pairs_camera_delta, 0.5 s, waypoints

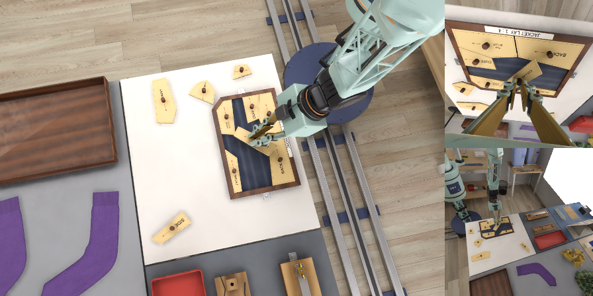R 108 -31 1000, -49 32 81, 18 95 -27, 12. Base. Camera 1033, 2 -27 -96

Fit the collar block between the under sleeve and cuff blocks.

position x=-30 y=-59 z=+16 rotation rx=+0.0 ry=+9.2 rz=+34.0 grip=-12 | base forward=+0 left=+0 turn_left=+0.0
